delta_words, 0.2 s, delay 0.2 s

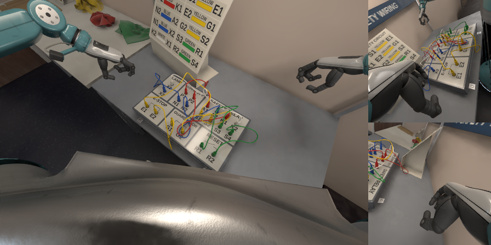R 437 346 320, -16 98 -6, -37 0 93, 9, tips 18 30 107, 18 64 108, 6 43 74. L -246 363 377, 4 99 -11, -97 1 -26, 32, tips 15 -14 108, 16 -79 109, 6 -44 74. Base. Camera 1354, 0 90 44, 100 0 0

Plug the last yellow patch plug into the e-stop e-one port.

Rt500500500i499500500m500500500 L left 27 up 8 away 19 tipnear 2 ccw 17 tipright 1 open 1t500500499i499500500m500500500 B500500500
